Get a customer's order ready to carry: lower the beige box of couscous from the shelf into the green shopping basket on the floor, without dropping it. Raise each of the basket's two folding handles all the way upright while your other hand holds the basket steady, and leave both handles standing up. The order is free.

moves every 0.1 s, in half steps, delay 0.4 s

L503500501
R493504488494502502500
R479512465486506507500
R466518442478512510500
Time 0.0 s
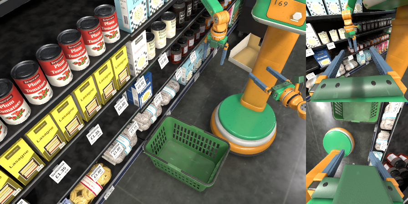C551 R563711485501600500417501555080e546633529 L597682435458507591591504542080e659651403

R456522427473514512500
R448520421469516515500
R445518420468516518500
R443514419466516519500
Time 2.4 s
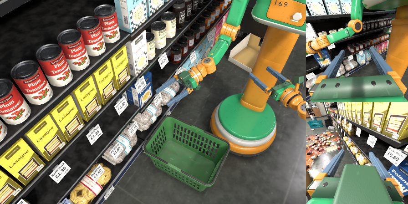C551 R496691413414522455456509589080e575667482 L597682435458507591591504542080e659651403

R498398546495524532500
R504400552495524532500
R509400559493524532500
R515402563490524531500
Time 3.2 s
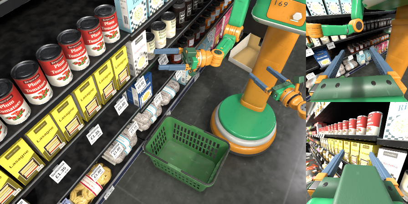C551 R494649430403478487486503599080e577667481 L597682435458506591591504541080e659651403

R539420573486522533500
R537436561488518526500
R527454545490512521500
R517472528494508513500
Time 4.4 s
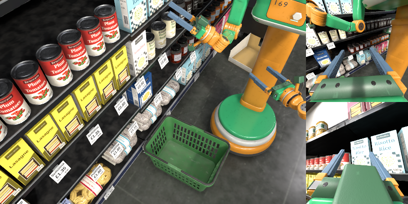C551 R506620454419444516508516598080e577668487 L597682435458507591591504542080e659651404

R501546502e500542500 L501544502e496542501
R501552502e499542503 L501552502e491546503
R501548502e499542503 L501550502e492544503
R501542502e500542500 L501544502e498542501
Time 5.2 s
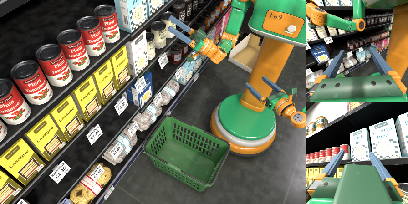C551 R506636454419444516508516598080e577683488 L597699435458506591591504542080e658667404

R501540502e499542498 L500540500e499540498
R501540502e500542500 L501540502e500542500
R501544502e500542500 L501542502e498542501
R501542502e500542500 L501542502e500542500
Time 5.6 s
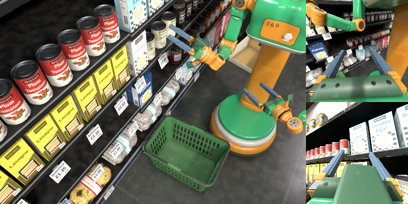C551 R506646454419444516508516598080e577693488 L597708435458506591591504542080e657676404

R503540501e500542500 L503540501e500542500
R503540501e500540500 L503542501e498542501
R501538502e499540498 L501540502e497540499
R501538502e499540498 L501538502e499540498
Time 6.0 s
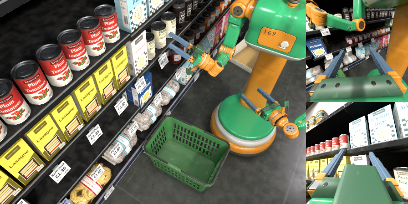C551 R506655454419444516508516598080e577702488 L597717435458506591591504542080e658686404

R501542502e500540500 L500540500e498540501
R501540502e500540500 L500540500e498540501
R500538500e499540498 L501540502e500540500
R500540500e499540498 L501540502e500540500
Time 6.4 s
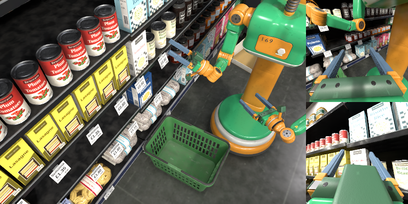C551 R506663454419444516508516598080e577711488 L597726435458506591591504541080e658694404

R503538501e500540500 L501538502e500540500
R503538501e500540500 L503538501e500540500
R501534502e499540498 L502534499e503538497
R501526502e501538496 L500526500e507534495
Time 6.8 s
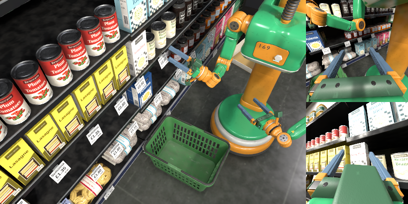C551 R506672454419444516508516598080e577719488 L597735435458506591591504542080e657703404

R501516502e501526496 L501516502e505522496
hold
hold
hold
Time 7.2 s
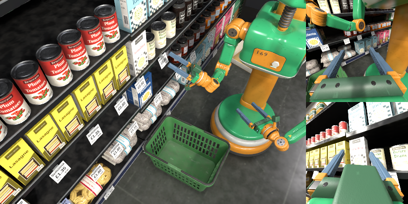C551 R506680454419444516508516598080e577728487 L597742435458507591591504541080e659711404

hold
hold
R501506502 L500506500
R501514502e500514500 L500514500e498514501
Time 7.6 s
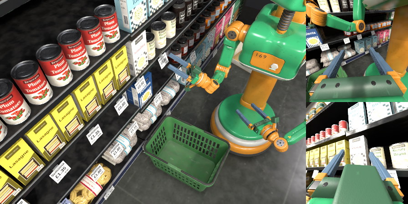C551 R506680454419444516508516598080e577729487 L597743435458507591591504542080e659712403

R501524502e499526498 L501524502e502526499
R502532499e499536498 L501532502e502536499
R502540499e500540500 L501540502e498540501
R501548502e499542503 L500548500e494544502
R501552502e499542504 L500552500e491546503
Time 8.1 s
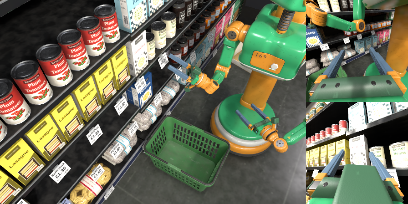C551 R506683455419444516508516598080e577732487 L597745435458507591591504542080e659715403

R501546502e501542502 L501548502e494544502
R501542502e500542500 L501544502e498542501
R501542502e500542500 L502542499e498542501
R500540500e499540498 L502540499e500540500
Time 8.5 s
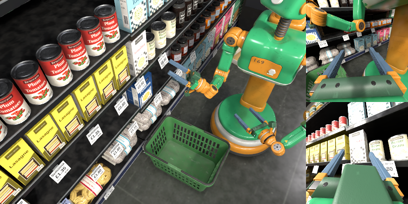C551 R506692454419444516508516598080e577741488 L597754435458506591591504542080e658725404

R500540500e499540498 L501540502e500540500
R502538499e500540500 L501538502e500540500
R503538501e500540500 L501538502e500540500
R501540502e500540500 L500540500e498540501
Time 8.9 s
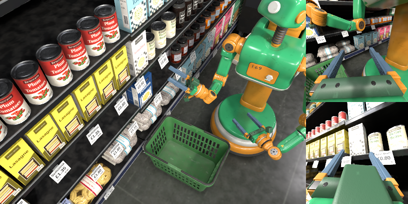C551 R506702455419444516508516598080e577750488 L597764435458506591591504542080e658734404

R501540502e500540500 L500540500e497540499
R500540500e500540500 L500542500e497540499
R500540500e500540500 L501540502e500540500
R501540502e500540500 L501540502e500540500
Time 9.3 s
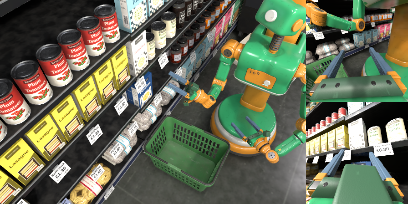C551 R506710454419444516508516598080e577759488 L597773435458506591591504542080e658742404

R501538502e500540500 L500538500e500540500
R501538502e500540500 L500538500e500540500
R501538502e500540500 L501538502e500540500
R500540500e500540500 L503540501e500540500
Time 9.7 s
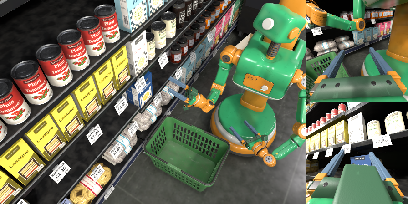C551 R506719454419444516508516598080e577767488 L597782435458506591591504542080e657751404

R500540500e500540500 L502542499e498540501
R503538501e500540500 L500540500e500540500
R503538501e500540500 L500538500e500540500
R500540500e500540500 L500538500e500540500
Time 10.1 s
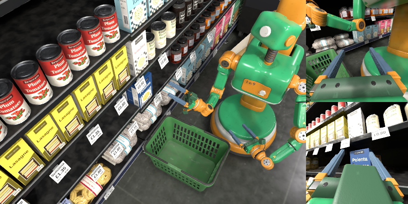C551 R506728455419444516508516598080e577776488 L597790435458506591591504541080e658760404

R500536500e499540498 L501536502e503538497
R501526502e501538496 L501526502e509534495
R501516502e501526497 L500516500e506522498
hold
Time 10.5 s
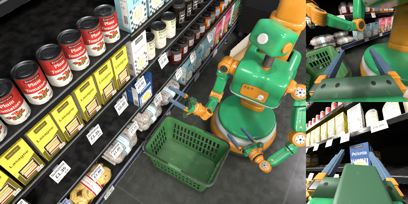C551 R506737454419444516508516598080e577785488 L597799435458507591591504542080e658769404

hold
hold
hold
R492498514489500500500
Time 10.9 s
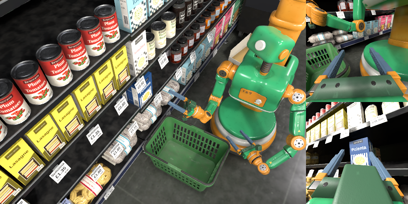C551 R506742454419444516508516598080e577790487 L597804435458507591591504542080e659774403

R482494528478502499500
R474490539470504498500
R472490546463502499500
R474492550461502499500
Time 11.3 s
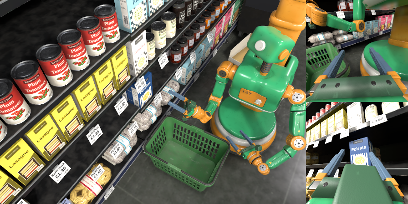C551 R505741455418445518508519598080e577790487 L597804435458507591591504542080e659773403

R474494550461502497495
R474494550461500497500
R476496549461500497500
R479498548461500499500
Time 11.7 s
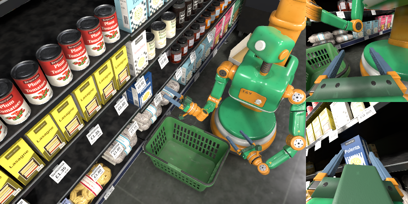C551 R500739465419452533510543590080e574789483 L597804435458507591591504542080e659773403

R479498546461500499500
R479500546461498499500
R480502544461496499496
R482502543461496499500
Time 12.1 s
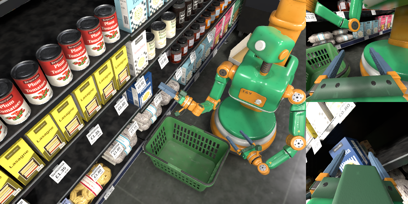C551 R494738475418464545511567573075e571788480 L597804435458507591591504542080e659773403

R483504540461498499500
R482504538462496501500
R483504536462496501500
R483506536462496501500
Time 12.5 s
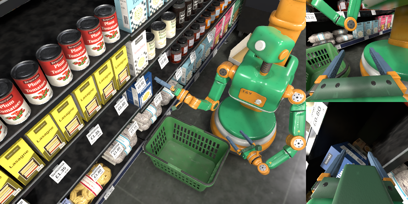C551 R489738485417479552510585551071e568786476 L597804435458507591591504542080e659773403

R485506533462494501496
R484506531462494501500
R485508529462494501500
R484508525463494503500
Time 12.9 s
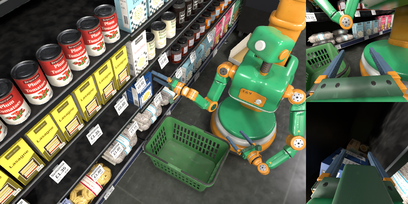C551 R485740493416494553509596525071e565783473 L597804435458507591591504542080e659773403

R483506523463494503500
R484508521461494504500
R485508518463492503495
R485506516463492503500
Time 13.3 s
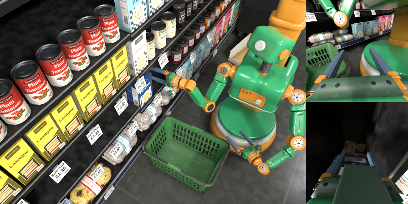C551 R481741499413507549507600497067e560779470 L597804435458507591591504542080e659773403

R484506514463492503500
R483506513463492503500e475480501
R483504511463494505500e475480503
R483504506463494505500
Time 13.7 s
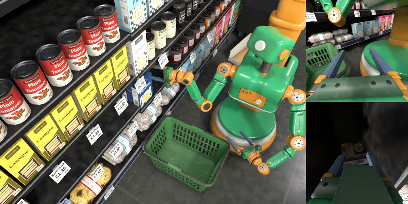C551 R477743503410518540506595469062e555775468 L597804435458507591591504542080e659774403

R484504504463492505496
R484502504462492506500
R484500502462492506500
R485500499463492505500
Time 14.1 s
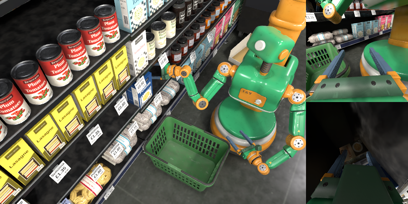C551 R473744505408525529505583444062e550770468 L597804435458507591591504542080e659774404

R485498499463492505500
R485498499463492505500
R487496498464492507500
R488496496464494507500
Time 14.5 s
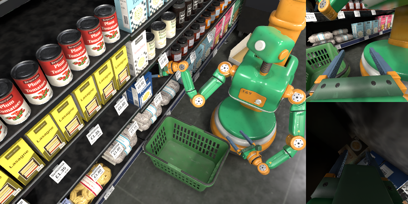C551 R469745506405528515507564424058e545764467 L597804435458507591591504542080e659774403

R488496496462494507500
R490496495462494507500e489486506
R492494496464494507500e491486503
R492494496464494507500
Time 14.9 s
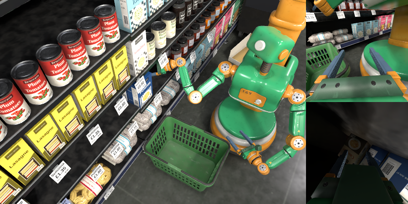C551 R466744505404527502509541409058e541758467 L597804435458507591591504542080e659774403

R494496496464496507492
R497496497472498506500
R499496498482498504500
hold
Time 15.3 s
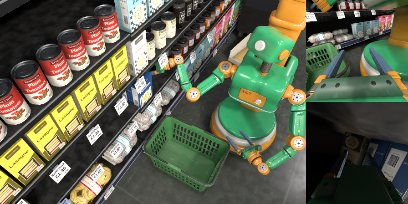C551 R463744504403520491512515402058e539754468 L597804435458507591591504542080e659774403

R501500502498500501500
hold
R502498499
R502498499
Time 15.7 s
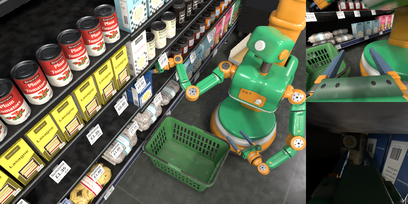C551 R463743504402516487514500401050e538752468 L597804435458507591591504542080e659774403

hold
hold
hold
hold
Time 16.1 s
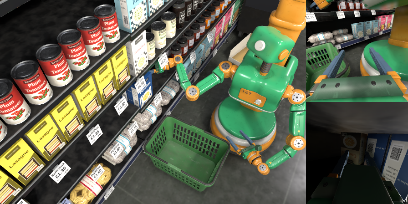C551 R463743504402516487513500401050e538752468 L597804435458507591591504542080e659774403

R503498501
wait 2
R502498499
hold
R498500501
R476504505
R453508506498500501500
R449508501
R458504496
R471502496
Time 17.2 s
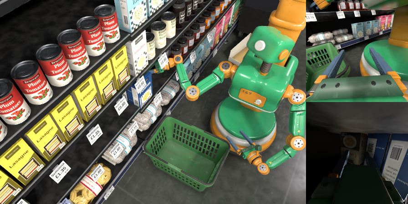C551 R462743504402516487514500401050e538752469 L597804435458507591591504542080e659774403

R480502499500502500500
R492500507500508500500
R500498517500514500500
R501498525500518500500
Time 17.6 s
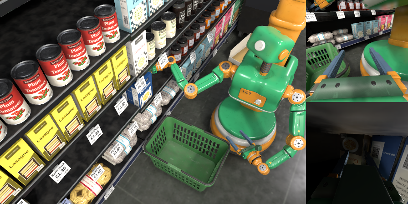C551 R452745504402515486514500401050e536751472 L597804435458507591591504542080e659774403

R499498532500520500500
R497498537500514500500
R491500539500508500500
R487500541
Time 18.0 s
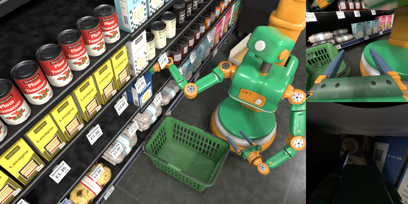C551 R450745506401516493507500400050e537751470 L597804435458507591591504542080e659774403

R485500540
R484498538
R481500537
R481500535
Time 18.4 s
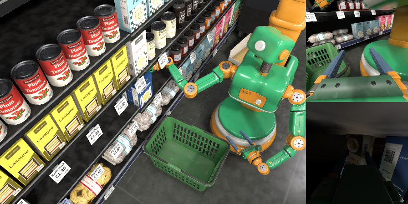C551 R448745514401516502498500400050e535750474 L597804435458507591591504542080e659774403

R479500531
R480498527
R485498518
R493500509
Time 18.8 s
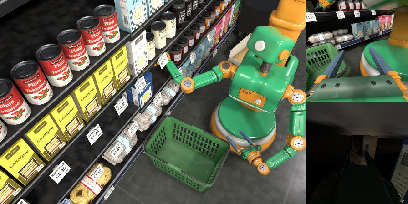C551 R444745522401516501499500400050e532748482 L597804435458507591591504542080e659774403

hold
hold
hold
R514498491501504502500
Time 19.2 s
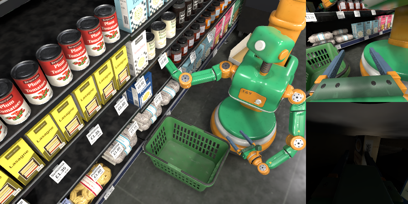C551 R441745527401516501498500400050e530747487 L597804435458507591591504542080e659774403

R522498479501508502530
R513498465499514504500
R498496454501520508500
R495496451501522508500
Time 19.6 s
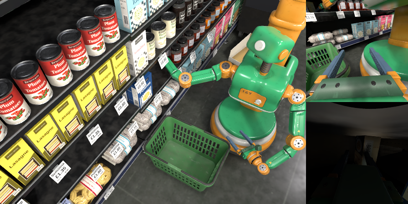C551 R441745526401515503497500400050e531747485 L597804435458507591591504542080e659774403

R492496456501520508500
R484498478499512504500
R472498500
R461498510500500500500
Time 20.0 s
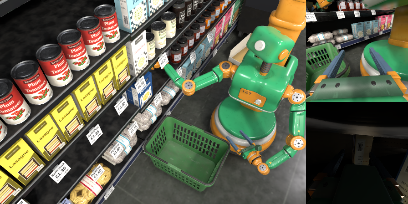C551 R442745517402511516484500401080e535749472 L597804435458507591591504542080e659774403

R454498513
R454498513
R457498511
R467498510
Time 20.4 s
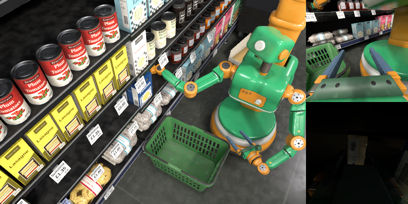C551 R436745515403509522478500402080e535747473 L597804435458507591591504542080e659774403

R479498508
R491498503
hold
hold
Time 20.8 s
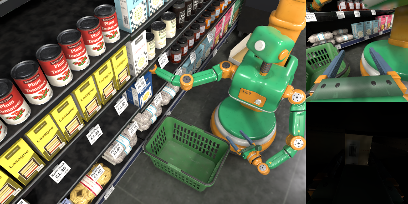C551 R426745518403509522478500402080e530743483 L597804435458507591591504542080e659774403

R503498501500500500494
hold
hold
R502498499501500502494
hold
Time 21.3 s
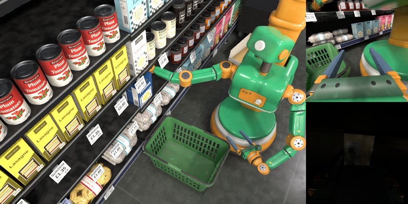C551 R425745518403509522478500402080e530742485 L597804435458507591591504542080e659774403

R501498502500500500494
hold
R502498499500500500494
hold
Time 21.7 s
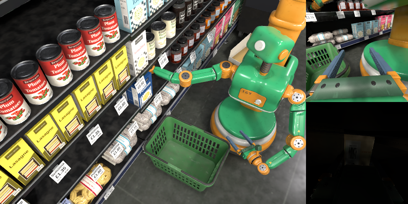C551 R425745518403508522478500402068e530742485 L597804435458507591591504542080e659774403

R502498499498500501494
hold
hold
hold
